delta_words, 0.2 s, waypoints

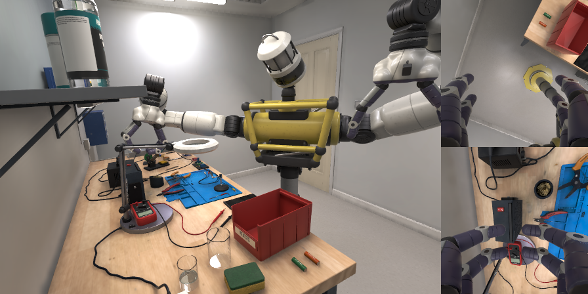R -396 263 1048, -25 96 -13, 85 28 45, 35, tips 29 -32 211, 29 29 211, -29 29 211, -29 -29 211. L 535 147 675, 0 100 0, -80 0 60, 202, tips 29 117 235, 29 -117 235, -29 -117 235, -29 117 235. Camera 498, -1 23 97, 100 6 0

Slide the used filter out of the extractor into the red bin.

R left 13 down 16 near 2 tipright 1 close 9t500504499i500495500m500495500r500505500 L right 0
